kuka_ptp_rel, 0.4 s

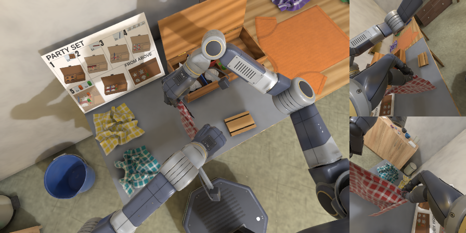R joints 8 92 -61 47 109 -86 -53, 559 49 253, -2 14 -99, -10 98 14, 0, tips 17 38 126, 25 49 125, 8 49 127, -10 43 56, -22 42 51. L joints 42 92 -62 115 100 -68 -5, 379 16 252, 16 -11 -98, -18 97 -14, 0, tips 15 -41 125, 24 -51 126, 7 -50 127, -10 -43 56, -22 -42 51. Torso joints 484. Base. Camera 303 173 946, 29 -14 -95, -47 -88 -1

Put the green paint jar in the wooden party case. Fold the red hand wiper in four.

; hold
